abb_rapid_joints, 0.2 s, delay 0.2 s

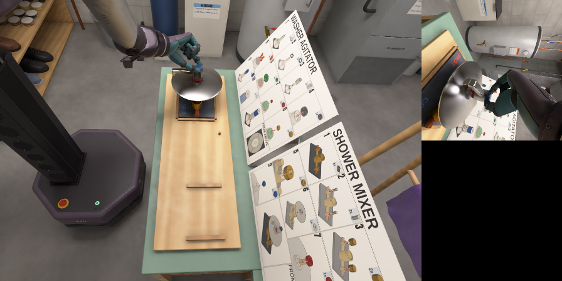R joints 37 78 26 112 -44 -44 -92, 535 28 152, 76 -16 -63, 20 98 -1, 8, tips 15 30 124, 16 61 125, 7 45 63, -10 42 56, -22 41 51. Torso joints 902. Base. Camera 506 -571 668, 10 53 -84, 100 -4 9
MoveAbsJ [37.2,78.3,26.0,112.1,-43.9,-43.8,-92.4], vmax, fine, tool0;
g_MoveTo 8.4;
Set_thumb [15.4,29.6,124.2];
Set_index [15.6,60.8,125.1];
Set_middle [6.5,45.2,63.2];
Set_ring [-9.7,42.1,56.1];
Set_little [-21.8,41.5,51.0];
Set_torso [901.9];
Set_base [0.0,0.0,0.0];

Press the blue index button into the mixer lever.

g_MoveTo 0.0;
Set_thumb [15.3,30.7,123.7];
Set_index [15.6,60.0,124.7];
Set_middle [6.4,44.4,63.7];
Set_ring [-9.6,42.2,56.1];
Set_little [-21.3,41.0,51.3];
Set_base [0.0,-0.1,0.0];
